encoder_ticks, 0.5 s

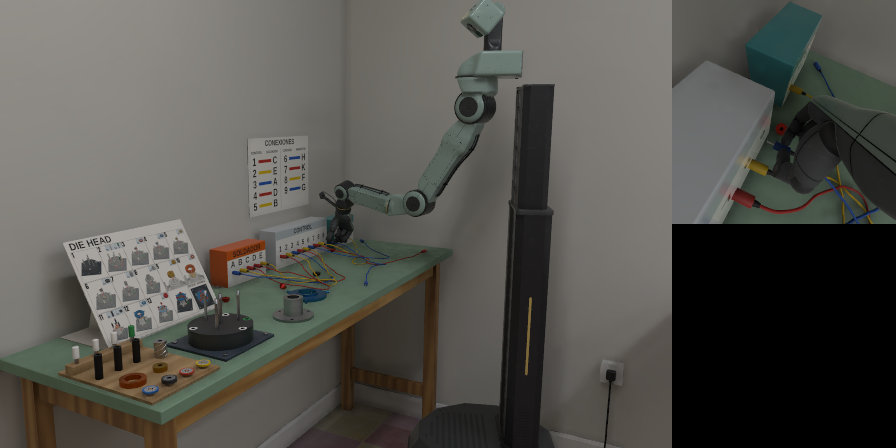R joints 26 25 75 -16 -83 91, 644 -313 42, 39 21 -89, -31 -89 -34, 0, tips 22 41 129, 25 67 131, 8 54 76, -13 51 67. Torso joints 758. Base. Camera 202 2208 586, 16 -97 -18, -99 -16 0
2347,2338,2897,1868,1098,3081,0,22,41,129,25,67,131,8,54,76,-13,51,67,758,0,0,2048

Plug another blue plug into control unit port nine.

2345,2355,2870,1867,1106,3085,0,24,49,126,27,58,125,8,53,77,-13,51,67,758,0,0,2048
